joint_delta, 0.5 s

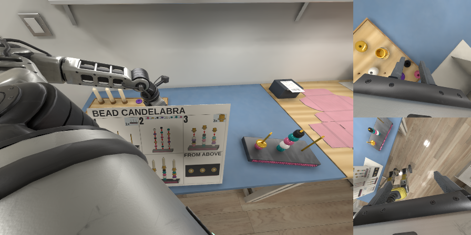R joints -9 137 38 86 -42 110 -154, 345 -312 523, 0 0 -100, 0 -100 0, 110. L joints 100 96 -123 122 -111 50 19, 360 389 94, 37 -9 -93, -23 -97 0, 37. Torso joints 465. Base. Head 44 48. Camera 96 55 517, 48 47 -74, 70 -72 0

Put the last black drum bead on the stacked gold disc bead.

R500500500500500500500500 L473504479482485454482500 B500500500 E500500
